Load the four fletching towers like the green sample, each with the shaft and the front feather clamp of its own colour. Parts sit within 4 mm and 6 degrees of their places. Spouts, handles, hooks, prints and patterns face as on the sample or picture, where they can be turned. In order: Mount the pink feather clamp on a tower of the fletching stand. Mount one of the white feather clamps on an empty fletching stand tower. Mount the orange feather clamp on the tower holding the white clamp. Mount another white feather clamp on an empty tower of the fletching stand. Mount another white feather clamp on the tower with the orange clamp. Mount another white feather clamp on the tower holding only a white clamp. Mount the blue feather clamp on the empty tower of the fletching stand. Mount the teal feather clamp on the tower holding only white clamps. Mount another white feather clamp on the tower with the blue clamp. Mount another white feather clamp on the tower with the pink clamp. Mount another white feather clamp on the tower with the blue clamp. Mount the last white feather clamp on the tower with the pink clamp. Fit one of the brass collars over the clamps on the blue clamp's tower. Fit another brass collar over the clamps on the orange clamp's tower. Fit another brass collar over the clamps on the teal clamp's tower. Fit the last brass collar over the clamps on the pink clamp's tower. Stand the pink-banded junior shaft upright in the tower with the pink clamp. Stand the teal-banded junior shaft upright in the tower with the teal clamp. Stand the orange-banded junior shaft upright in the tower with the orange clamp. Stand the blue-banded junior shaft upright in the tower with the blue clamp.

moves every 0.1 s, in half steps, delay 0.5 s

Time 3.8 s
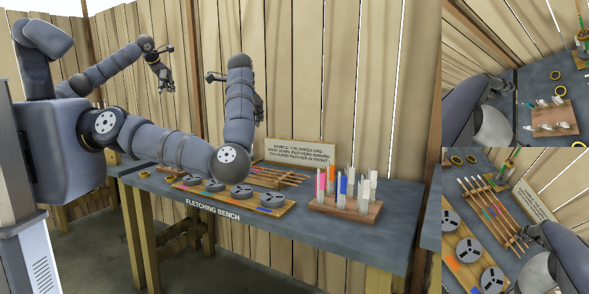C514 R521539478500600500531500595096t515488623i521606624m504606625r487607622l472604602e505544397 L440507573500600500469500405096t515512623i521394624m504394625r487393622l472396602e361496535

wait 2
Li501500500r500511501l500502501
Li502500500m501500500r500542494l502524507
Lm502500500r502564467l506554496
Li502500500r503553447l507562468
Lr502525453l504539454
Lr501504475l502513464
hold
Lr500500498
Lr500500498l501500498
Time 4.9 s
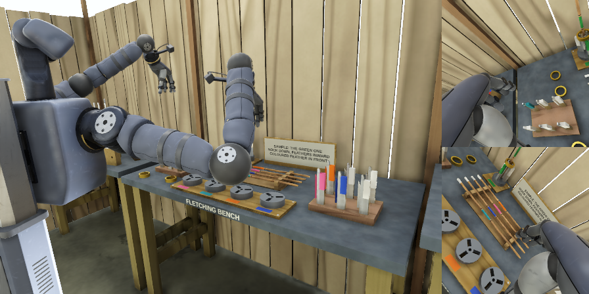C514 R521539478500600500531500595096t515488623i521606624m504606625r487607622l472604602e505544397 L440507573500600500469500405096t515512623i523395624m505394625r488435615l474421609e361496535

Ri501500500r500489501l500498501
Ri502500500m501500500r500458494l502476507 Ll500500498
Rm502500500r502436467l506446496 Ll500500498
Rm502500500r503448447l507438468
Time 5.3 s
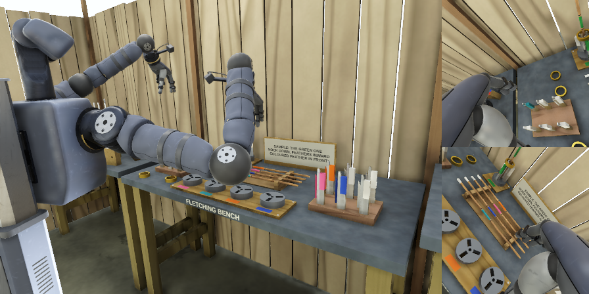C514 R521539478500600500531500595096t515488623i521606624m504606625r487607622l472604602e505544397 L440507573500600500469500405096t515512623i524395624m506394625r490460568l478461564e361496535

Ri501500500r502476454l504461454
Rr501496475l502487462 Ll500500499
Rl500501484
Rr500500498l501500495
Rr500500498
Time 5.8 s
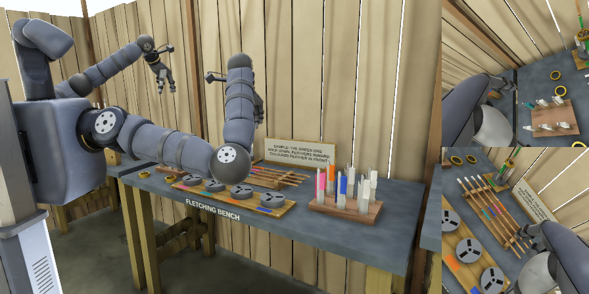C514 R521539478500600500531500595096t515488623i523605624m505606625r488565615l474579609e505544397 L440507573500600500469500405096t515512623i524395624m506394625r490460566l479461561e361496535

Rl500500498
Re497498498 Le498498503
Rl500500499
Re493492493 Le494494508
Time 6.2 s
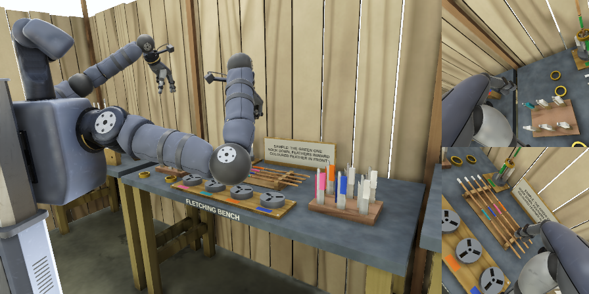C514 R521539478500600500531500595096t515488623i524605624m506606625r490540568l478539562e505544397 L440507573500600500469500405096t515512623i524395624m506394625r490460566l478461560e361496535

R498502499e493492490 Le493494510
Re490488490 L498502499e492490511
Re490490490 Le492492511
Re490486490 Le492488511
Re488486489 Le492488511
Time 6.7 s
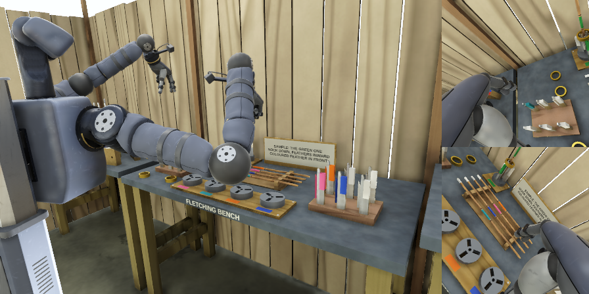C514 R521539478500600500531500595096t515488623i524605624m506606625r490540566l478539560e505544397 L440507573500600500469500405096t515512623i524395624m506394625r490460566l478461560e361495535

Re487484488 Le492486511
Re487480488 Le492486511
Re485478487 Le492484511
Re485478487 Le492484511
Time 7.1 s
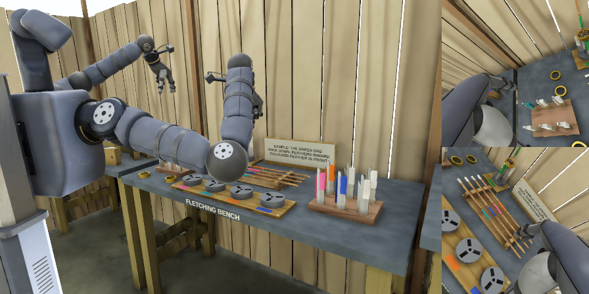C514 R521539478500600500531500595096t515488623i524605624m506606625r490540566l478539560e503542395 L440507573500600500469500405096t515512623i524395624m506394625r490460566l478461560e360494538

Re485476487 Le492484511
Re485476487 Le493484510
Re484476488 Le491482509
Re484474488 Le491482509
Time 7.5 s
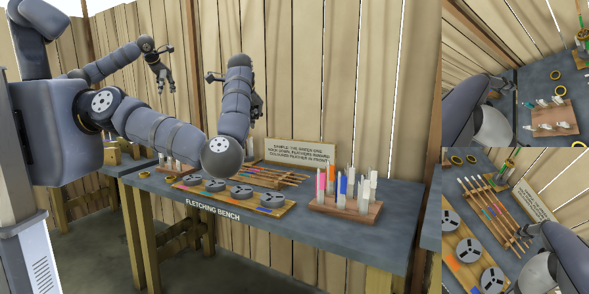C514 R521539478500600500531500595096t515488623i524605624m506606625r490540566l478539560e500538393 L440507573500600500469500405096t515512623i524395624m506394625r490460566l478461560e358491540

Re484472488 Le493482507
Re484472488 Le493482507
Re484472488 Le494482505
Re485472489 Le494482505
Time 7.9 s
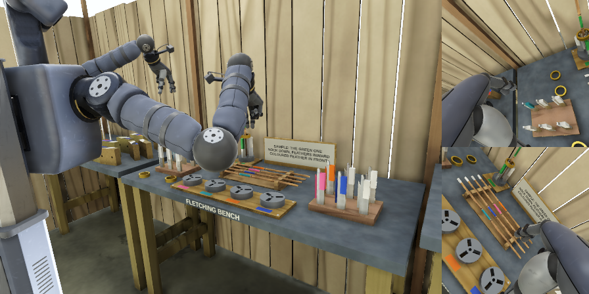C514 R521539478500600500531500595096t515488623i524605624m506606625r490540566l478539560e497533390 L440507573500600500469500405096t515512623i524395624m506394625r490460566l478461560e356487542

Re487474491 Le495482504
R500500500e487474493 Le495484504
Re486472492 Le495484504
Re486470492 Le495482504
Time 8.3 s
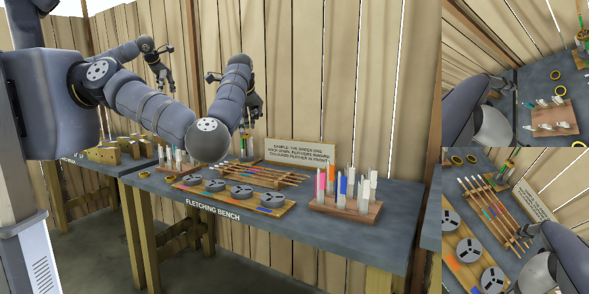C514 R521539478500600500531500595096t515488623i524605624m506606625r490540566l478539560e494527387 L440507573500600500469500405096t515512623i524395624m506394625r490460566l478461560e354483544

Re486470492 L500500500e496480502
Re487468493 Le496480502
Re487468493 Le496480502
Re489470495 Le496482502
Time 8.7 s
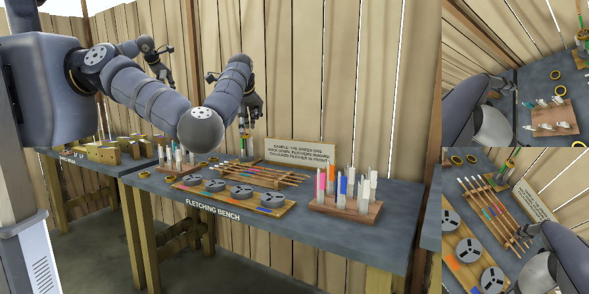C514 R521539478500600500531500595096t515488623i524605624m506606625r490540566l478539560e491521385 L440507573500600500469500405096t515512623i524395624m506394625r490460566l478461560e353480545

Re491476496 Le496486502
R500498500e492480497 Le497488500
Re494484498 L500498500e497490500
Le497488500
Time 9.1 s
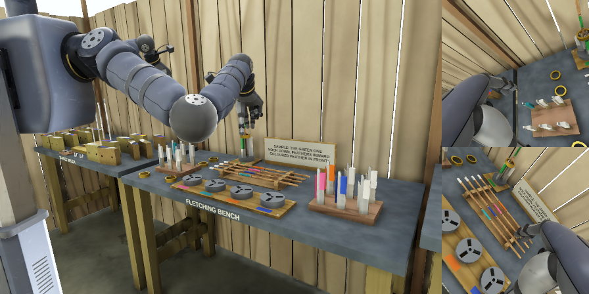C514 R521539478500600500531500595096t515488623i524605624m506606625r490540566l478539560e488515384 L440507573500600500469500405096t515512623i524395624m506394625r490460566l478461560e352475545

Re497490498 Le499492502
hold
hold
hold
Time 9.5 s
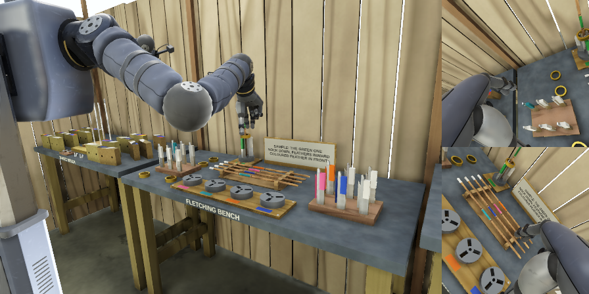C514 R521539478500600500531500595096t515488623i524605624m506606625r490540566l478539560e486509383 L440507573500600500469500405096t515512623i524395624m506394625r490460566l478461560e352472546

hold
R511504498500502500500t500505501i500492501m500495500
R528512495500504500500t500512501i500485501m500488500
R553526491500510500500i500486501m500488500
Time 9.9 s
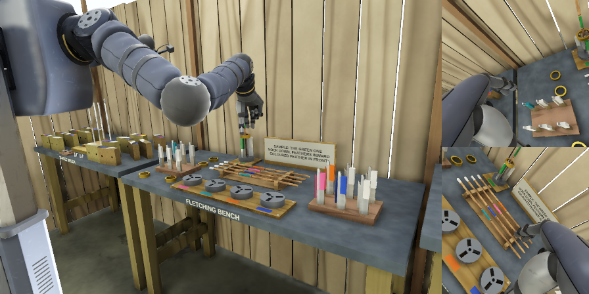C514 R521539478500600500531500595096t515488623i524605624m506606625r490540566l478539560e485507383 L440507573500600500469500405096t515512623i524395624m506394625r490460566l478461560e351471546

R578538487500514500500t500513500i500489500m500488500
R597546486500516500500t500513500i500489500m500488500
R606550483501518498500t500514500i500489500m500488500
R609554482501520498500t500513500i500489500m500488500
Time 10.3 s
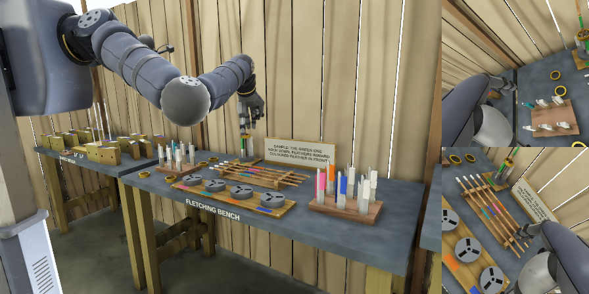C514 R523540478500600500532500595096t515490624i524601625m506604625r490540566l478539560e485507383 L440507573500600500469500405096t515512623i524395624m506394625r490460566l478461560e351471546

R609554482500520497500t500512500i500488500m500488500e529492538
R611552484498520499500t500510500i500488500m500488500
R609552482501520498500t500509500i500494500m500488500
R603550483501518498500t500509500i500494500m500495500
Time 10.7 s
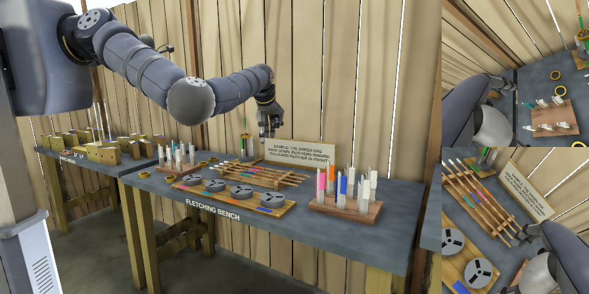C514 R540548475499600500541500591064t515507624i524584626m506588625r490540566l478539560e488508386 L440507573500600500469500405096t515512623i524395624m506394625r490460566l478461560e351471546

R591544487500516497500t500502500m500495500
R566530491500512497500t500503500
R539518494500508497500i500497499m500497499
R517508497t501509498i499495498m500495498r500501498l501500498
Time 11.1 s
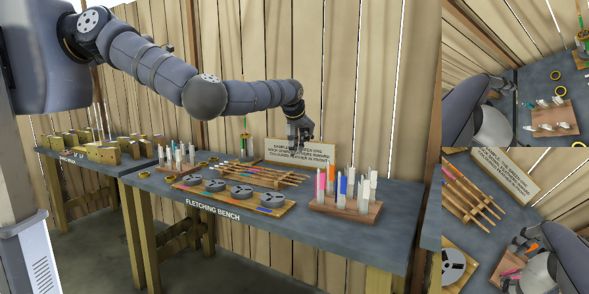C514 R563560471499600500554501584035t515521624i524570626m506573625r490540566l478539560e494507394 L440507573500600500469500405096t515512623i524395624m506394625r490460566l478461560e351470546

Rt500502500i500499500m500499500r500501500l501500500
R499500502500500500500t500505499i500498500m500497500r500500499l500500499 L498498499
Rt499497501i501503501m500502501r500500501l500500501
hold
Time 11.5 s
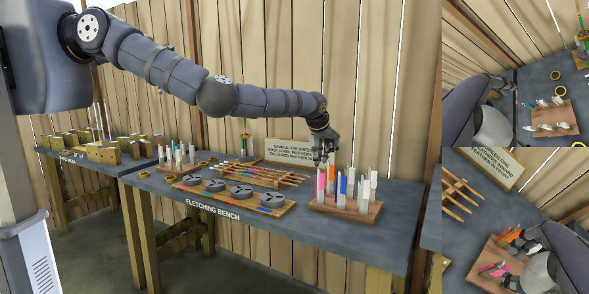C514 R580568468499600500563500578025t515526624i524566626m506567625r490540566l478539560e500507407 L440507573500600500469500405096t515512623i524395624m506394625r490460566l478461560e351470546

R500502500
R500512500i500501500
R499528502
R499546502
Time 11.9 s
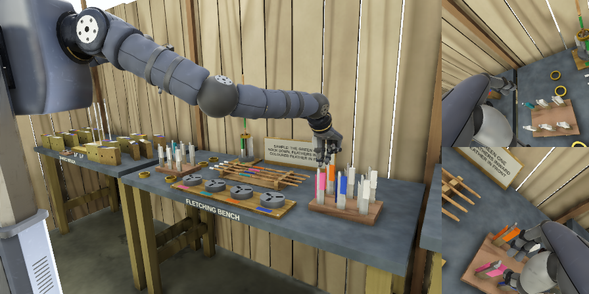C514 R581569468500600500563500577017t515531624i523563625m506564625r490540565l479539559e500508409 L440507573500600500469500405096t515512623i524395624m506394625r490460566l478461560e351470546

R500556503t500505500i500496500m500496500
R500546503i500495500m500495500
R500526500t500505500i500495500
R500510500t500505500i500495500m500495500
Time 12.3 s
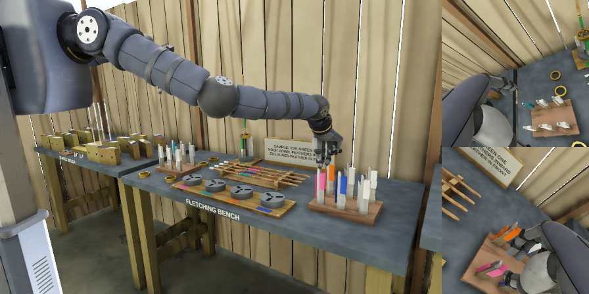C514 R581571468500600500563500577022t515528624i524565625m506565625r490540566l479539560e500508410 L440507573500600500469500405096t515512623i524395624m506394625r490460566l478461560e351470546

Rt500504500i500495500m500495500
Rt500505500i500495500m500495500
Rt500504498i499498499m500498499
Rt502515495i498494498m500495497r500500498l500500498
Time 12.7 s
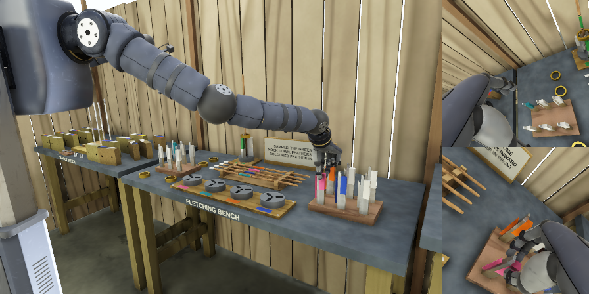C514 R582581469500600500563500577014t515532624i524562625m506562625r490540566l479539560e499512415 L440507573500600500469500405096t515512623i524395624m506394625r490460566l478461560e351470546

Rt503524490i498490496m500491495r500500497
R500498500t503526489i498488495m499489494l501500497 L496500499
R498492499i498487495m499488495r500500497l501501497 L484506498
R498484499m499488494r500500497 L466514495
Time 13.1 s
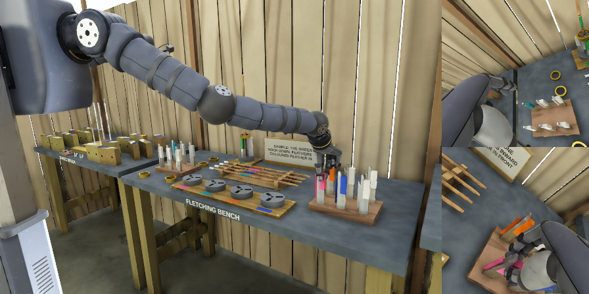C514 R582582469500600500563500577008t515534625i524558626m506558626r490540566l479539560e499513416 L440507573500600500469500405096t515512623i524395624m506394625r490460566l478461560e351470546

R500468500l501500498 L434526492500498500500
R497456500498500499500r500500497l500500498 L407536489
R492446504494496495500 L386542487500498500500
R484448506487488488500t503524490r500501497l500500498 L377546485e380528505
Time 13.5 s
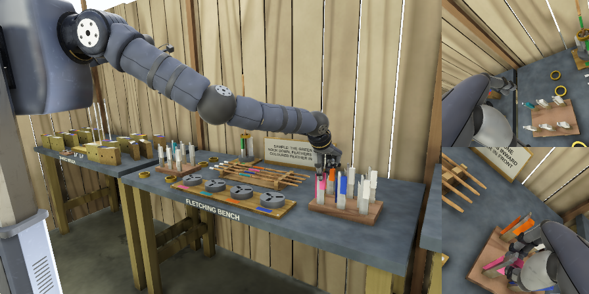C514 R582582469500600500563500577006t515537624i524558625m506558625r490540563l479539557e499513416 L439507573500600500469500405096t515512623i524395624m506394625r490460566l478461560e351470546

R472462515474478474500 L373550485497498500500e377524495
R459480522464470464500r500501498l500501498 L376550484497498500500e380524485
R448494527460464456500 L377550485500498500500e376522474
R441502527463462449500 L377548485500498500500e378518464
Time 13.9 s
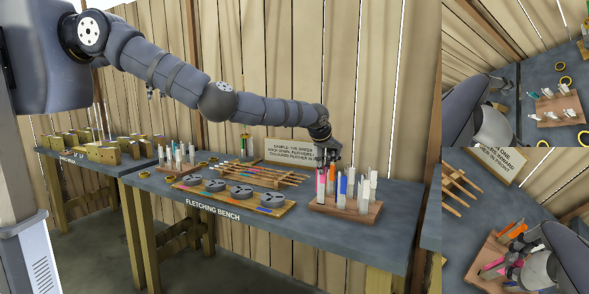C514 R582575469501600499563500578006t515537624i524557625m506558625r490540560l479540554e500511413 L424514571500600500470500405096t515512623i524395624m506394625r490460566l478461560e339475549

R432506530471460445500r499501499l500501499 L376548484499496502500e380512455
R423506531483462441500 L376550484e382506445
R417506534503468441500 L376550484
R411504534522476442500 L376548484500498500500
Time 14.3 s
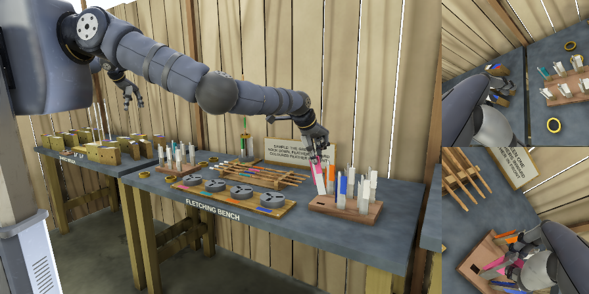C514 R576568471523595481549506587006t515537624i524557625m506558625r490541557l479540552e500505404 L398524568500600500471500404096t515512623i524395624m506394625r490460566l478461560e312481548

R412504533530478448500 L378548484
R414502534531476453500 L380548485500498500500
R415506535521466454500 L382548486499498502500
R415510535506454450500 L379548487499496502500
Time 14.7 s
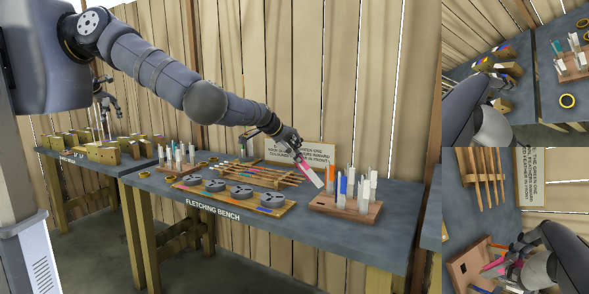C514 R562568478564573477527506596006t515537624i524557625m506558625r490542556l478542551e494510397 L372534565500600500473500404096t515512623i524395624m506394625r490460566l478461560e286483539

R423512528491446451500 L377548485
R435512522481442454500 L378548484500498500500
R454508516474440457500 L386544484
R469506509466440461500 L396542487500498500500
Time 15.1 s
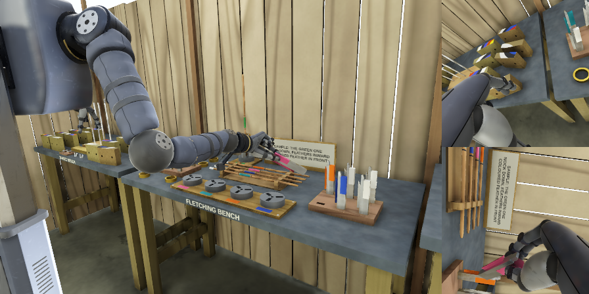C514 R545568486588547504507479598006t515537624i524557625m506558625r490542556l478542551e463533394 L346545562500600500474500403096t515512623i524395624m506394625r490460566l478461560e264482521

R477502508463440463500 L423532491
R479502509461442462500 L450520494500498500500
R479502509459444461500 L477508498
R477500511458446462500
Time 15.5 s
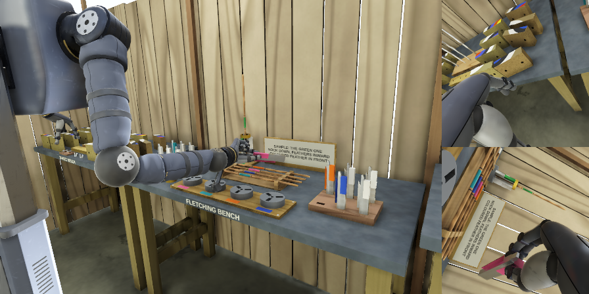C514 R529568494591518538463492592006t515537624i524557625m506558625r490542556l478542551e442541397 L320555559500600500476500403096t515512623i524395624m506394625r490460566l478461560e250473502

R476498512456446461500
R476496512456448458500
R469496515457452457500e618388528
R460496521460454456500e616378554
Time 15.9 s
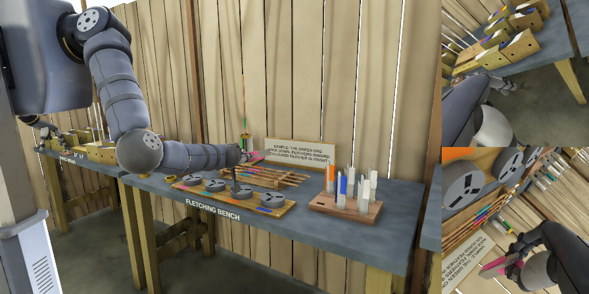C514 R522569497571509570431530566006t515537624i524557625m506558625r490542556l478542551e459532388 L305561557500600500477500403096t515512623i524395624m506394625r490460566l478461560e247467493

R455496524468460459500e603382572
R456496523476466465500e561432559
R458496521481472469500e515498528
R454498523479470465500e496534519 L498500499
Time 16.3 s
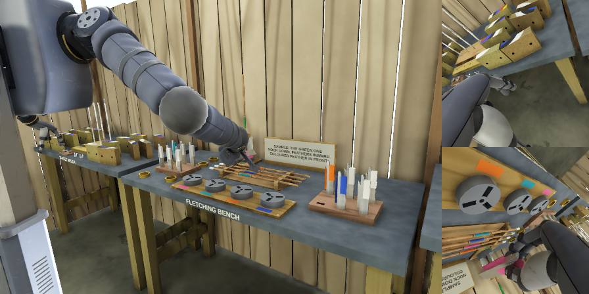C514 R516569500543518588428566522006t515537624i524557625m506558625r490542556l478542551e484512386 L305561557500600500477500403096t515512623i524395624m506394625r490460566l478461560e246467492

R441496531474460457500e495548534
R433494538470450453500e498554550
R431494541467446454500
R434496541466444455500
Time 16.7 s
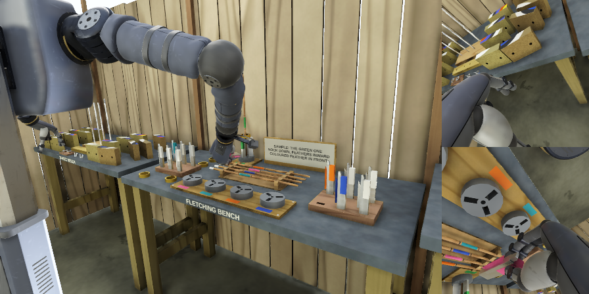C514 R506569505524529593449585487006t515537624i524557625m506558625r490542556l478542551e503491397 L305561557500600500477500403096t515512623i524395624m506394625r490460566l478461560e246467492

R435494539466442458500
R436494538464442461500
R437494536461444462500
R440494538459446465500
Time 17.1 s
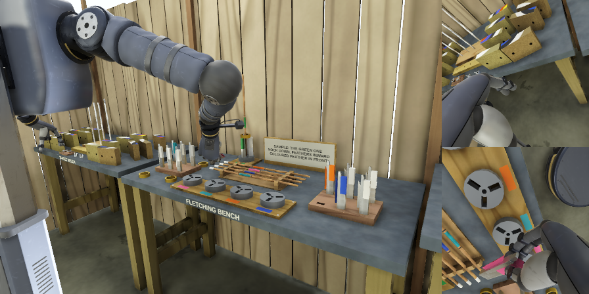C514 R492568511507542590485590459006t515537624i524557625m506558625r490542556l478542551e502500404 L305561557500600500477500403096t515512623i524395624m506394625r490460566l478461560e246467493

R442498539459448468500
R453506535463456473500e475512610
R468516527472468480500e485494585
R487520518484482488500e495488555
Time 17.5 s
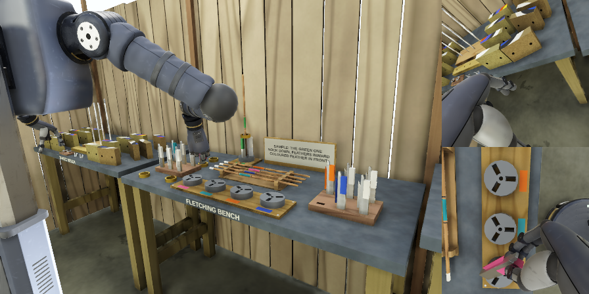C514 R478569519487565575532574441006t515537624i524557625m506558625r490542556l478542551e501512422 L305561557500600500477500403096t515512623i524395624m506394625r490460566l478461560e246467493

R497520508494494495500e500490527
R502514504e502494511
R503508500500500500500
R500502500
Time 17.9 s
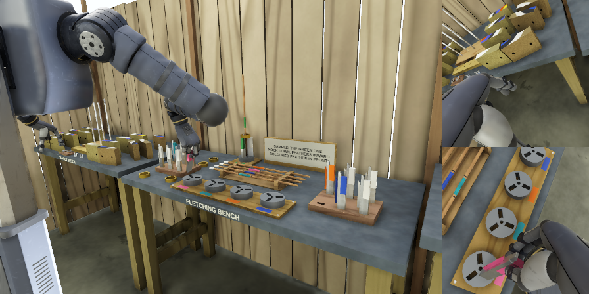C514 R466570526482586547567546442006t515537624i524557625m506558625r490542556l478542551e495519446 L304561557500600500477500403096t515512623i524395624m506394625r490460566l478461560e246467493

hold
hold
R496498499500500497500
R492500497497500493500e499494514
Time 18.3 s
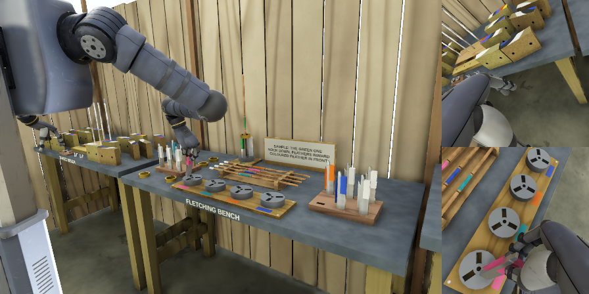C514 R466574528483589542572541443006t515537624i524557625m506558625r490542556l478542551e494517454 L305561557500600500477500403096t515512623i524395624m506394625r490460566l478461560e246467493

R494506498e501490516
R498510499e503490510
R501510498
R502508497
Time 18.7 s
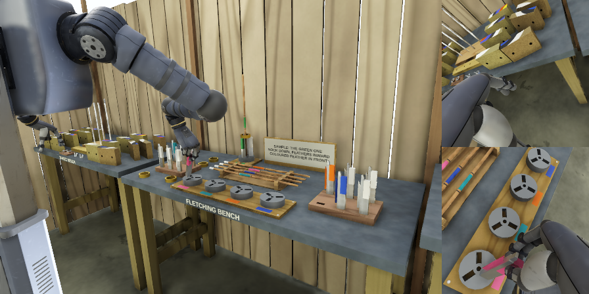C514 R465574528483589542572540443006t515537624i524557625m506558625r490542556l478542551e495517454 L305561557500600500477500403096t515512623i524395624m506394625r490460566l478461560e246467492

R499504494497500498500
R496500495493500493500e497494518
R485496504489500485500e489490546
R475496511484500478500e474490570
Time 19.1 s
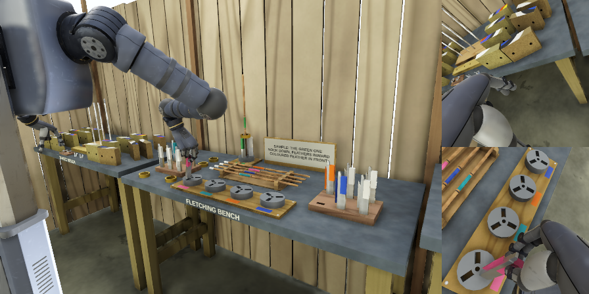C514 R464575527485590541573538443006t515537624i524557625m506558625r490542556l478542551e495515456 L304561557500600500477500403096t515512623i524395624m506394625r490460566l478461560e246467493

R469494519477500474500e458490586
R471494526474500474500e450486590
R478498531473500483500e450482583
R488502533473500493500e457476570
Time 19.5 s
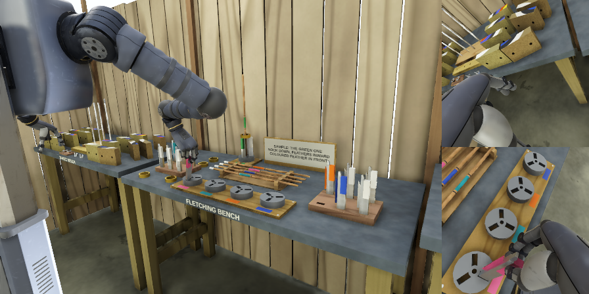C514 R464576526489592538574533442006t515537624i524557625m506558625r490542556l478542551e494515458 L305561557500600500477500403096t515512623i524395624m506394625r490460566l478461560e246467493

R498504533473500500500e465472559
R505506531475502504500e469472549
R507510527480502508500e475478538
R506514522485500507500e477484528
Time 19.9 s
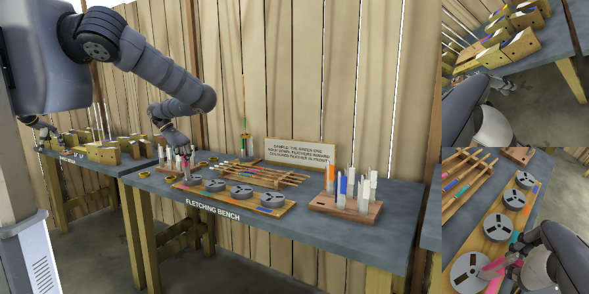C514 R459575530505597522578510439006t515537624i524557625m506558625r490542556l478542551e487513474 L304561557500600500477500403096t515512623i524395624m506394625r490460566l478461560e246467493

R503516512e486492517
R502514504e493496507
R501510498e498498503
hold
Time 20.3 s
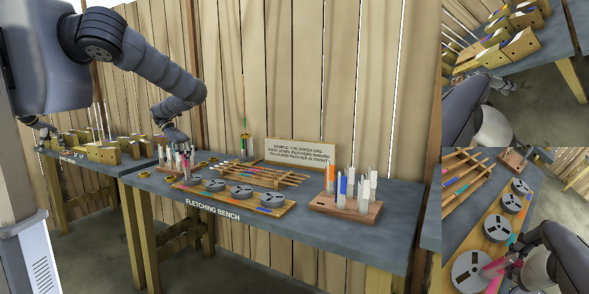C514 R459577536505600503578498437006t515537624i524557625m506558625r490542556l478542551e479507487 L305561557500600500477500403096t515512623i524395624m506394625r490460566l478461560e246467493

hold
Rt504523490i497487494r500501499
Rt503518494i498490496m499491496
R500500500t501506498i499497499m500497499r500501500
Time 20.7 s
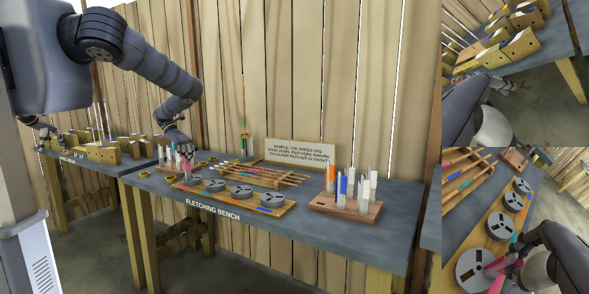C514 R459580539503600499578497437006t515537624i524557625m506558625r490542556l478542551e475505492 L304561557500600500477500403096t515512623i524395624m506394625r490460566l478461560e246467492

R500502500t500499500i500501500m500501500r500499500e499492504
Rt500498500i500502500m500502500e500488507
R500496500t500497500i500503500m500504500
R500486500t500496500i500504500m500504500e507478507
R500470500t500494500i500506500m500506500r500498503l500499504e513462512
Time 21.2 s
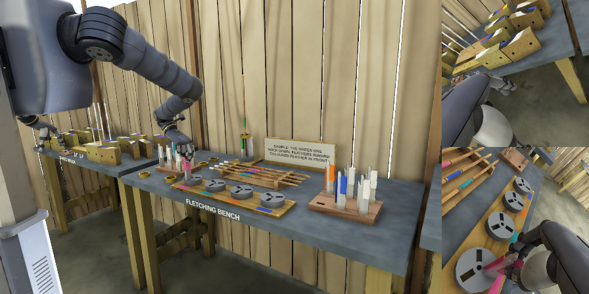C514 R459580539503600499578497437006t515536624i524557625m506558625r490543556l478542551e475505492 L305561557500600500477500403096t515512623i524395624m506394625r490460566l478461560e246467493

R500444500m500504500r500499506l500499503e519444514
R501426498t500497500r500499505l501498506e522432514
R500432500l500499503e515438513
R501454498r500501504l500500503e510452510
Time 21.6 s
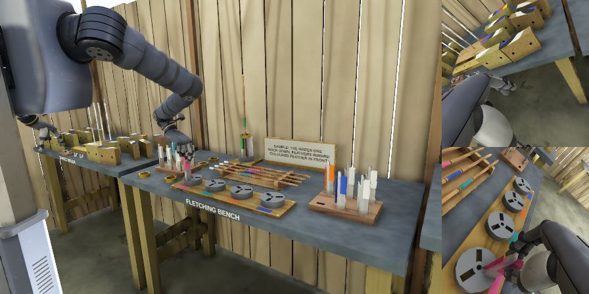C514 R459579538503600499578497437012t515533624i524560625m506561625r490542556l478542551e475503493 L304561557500600500477500403096t515512623i524395624m506394625r490460566l478461560e246467493

R500478500i499500500r500500504l500500502e503472507
R500492500r500501503
Rr500500502
Rl501500501
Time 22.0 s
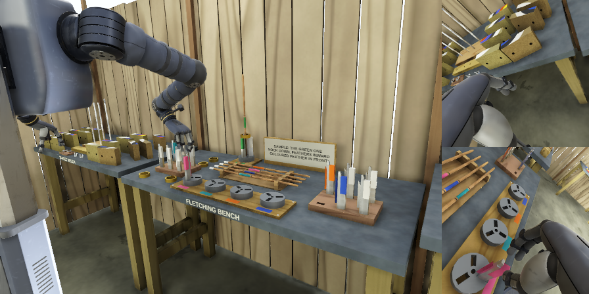C514 R459567539503600499578497437022t515528624i524565625m506565625r490540561l478540556e479492495 L305561557500600500477500403096t515512623i524395624m506394625r490460566l478461560e246467493

hold
B500500495
Rl500499501 B500500486
B500500475
